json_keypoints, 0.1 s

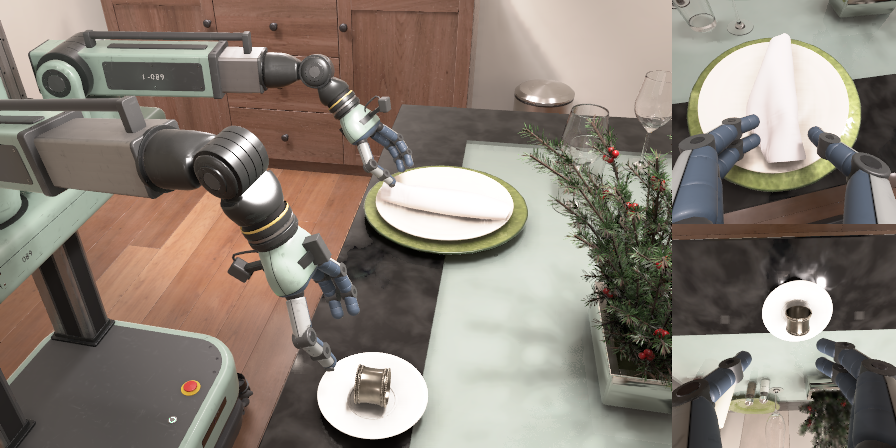R 703 -328 156, 41 1 -91, -3 100 0, 71, tips 0 -45 145, 12 43 146, -12 43 146. L 685 201 82, 66 -15 -74, -22 -98 0, 52, tips 0 35 146, 12 -35 147, -12 -34 146. Camera 866 -854 684, -23 79 -56, 97 25 -5
{"right": {"points": [653.3, -329.5, 265.2, 703.9, -373.2, 155.6, 701.3, -282.3, 155.9], "thumb": [0.0, -44.8, 145.3], "index": [11.5, 43.3, 146.3], "middle": [-11.5, 43.0, 146.4]}, "left": {"points": [606.1, 218.9, 171.2, 676.8, 165.7, 82.4, 692.8, 236.3, 82.4], "thumb": [0.0, 35.3, 145.7], "index": [11.5, -34.6, 146.7], "middle": [-11.5, -33.8, 146.1]}}

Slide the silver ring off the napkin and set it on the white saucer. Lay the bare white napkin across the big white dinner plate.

{"right": {"points": [653.2, -329.7, 265.2, 703.8, -373.7, 155.7, 701.2, -282.2, 155.9], "thumb": [0.0, -45.3, 145.2], "index": [11.5, 42.9, 146.3], "middle": [-11.5, 43.4, 146.4]}, "left": {"points": [574.4, 235.6, 222.9, 645.0, 182.4, 134.0, 661.1, 253.0, 134.1], "thumb": [0.0, 35.3, 145.0], "index": [11.5, -34.4, 146.8], "middle": [-11.5, -34.0, 146.0]}}
